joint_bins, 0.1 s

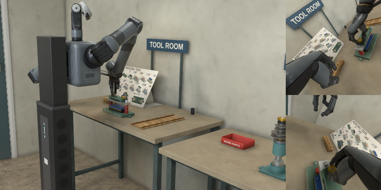R joints 124 19 -128 119 25 -30 130, 402 155 936, -1 1 -100, 73 69 0, 21, tips 15 26 124, 25 63 125, 6 64 124, -13 42 57. L joints -26 47 36 141 75 -83 -11, 378 388 1016, 0 0 -100, -89 46 0, 18, tips 17 -29 124, 25 -64 125, 6 -64 125, -13 -40 67. Torso joints 685. Base. Camera -890 -1736 1393, 62 75 -20, 77 -64 1

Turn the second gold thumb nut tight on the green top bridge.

124 120 143 126 167 96 137 17 128 128 128 128 128 128 128 128 128 128 128 128 128 128 128 128 128 128 128 47 128 128 128 128 128 128 128 128 128 128 128 128 128 128 128 128
